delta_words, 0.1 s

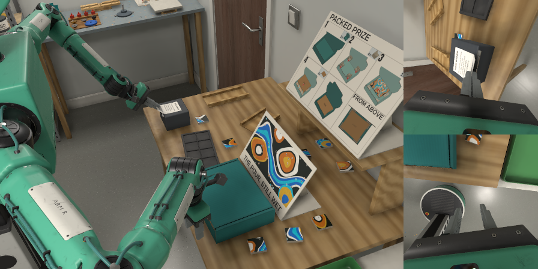R -82 831 657, 1 100 0, 58 -1 -81, 40. L -267 918 1395, 67 70 23, -66 71 -23, 0. Base. Camera 1020, -5 62 79, 100 7 0

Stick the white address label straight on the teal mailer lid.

R left 1 up 1 tipaway 0 L right 2 up 27 near 4 tipaway 0 close 1 B500500500
